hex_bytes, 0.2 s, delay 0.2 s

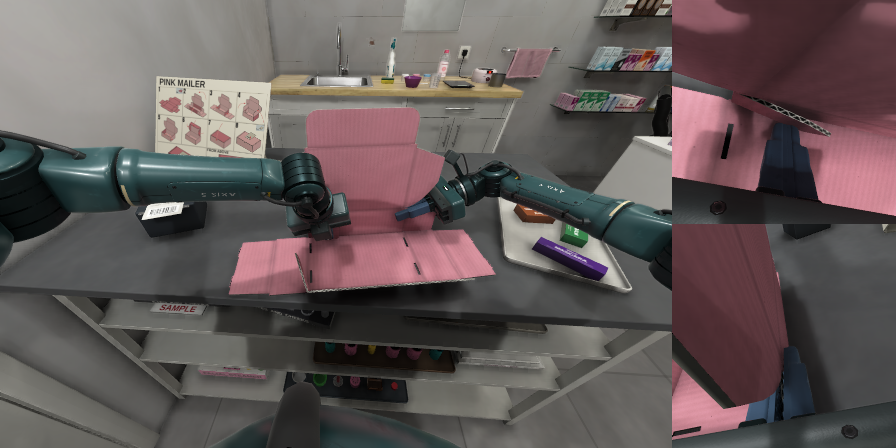R 146 334 448, -92 37 -9, -9 1 100, 3. L -18 358 408, 15 88 45, 98 -20 8, 0. Camera 394, 0 63 78, 100 0 0

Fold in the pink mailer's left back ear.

800800800800800800FFF80B7FA7E5800800800FFF
